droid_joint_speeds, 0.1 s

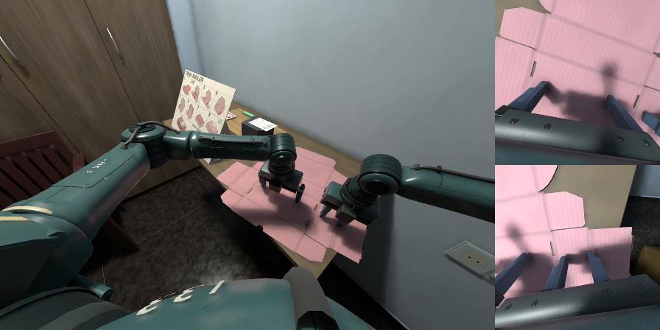R joints 86 44 -96 116 76 -77 88, 423 -135 18, 16 8 -98, -24 -96 -12, 38. L joints 81 21 -90 98 67 -81 63, 482 19 17, 26 -7 -96, -27 -96 0, 110. Torso joints 367. Base. Camera 107 25 439, 73 21 -65, 28 -96 0

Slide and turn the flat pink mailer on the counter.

[0.00, 0.22, 0.01, -0.05, 0.08, 0.13, -0.71, 0.64, -0.03, -0.19, 0.01, 0.04, -0.08, -0.21, 0.63, 0.00, 0.000, 0.000, 0.000, 0.00]
